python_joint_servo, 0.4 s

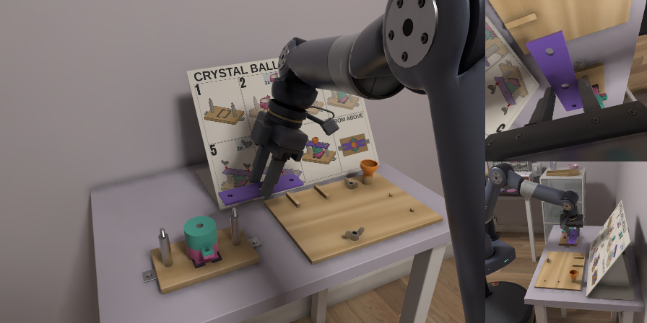R joints -26 42 60 21 81 -103, 506 305 100, -20 30 -93, -82 -57 -1, 39. Torso joints 321. Camera -54 190 450, 85 22 -47, 23 -97 -5
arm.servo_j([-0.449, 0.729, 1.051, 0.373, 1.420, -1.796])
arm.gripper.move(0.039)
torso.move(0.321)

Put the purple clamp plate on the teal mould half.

arm.servo_j([-0.633, 0.609, 1.151, 0.385, 1.383, -1.624])
arm.gripper.move(0.028)
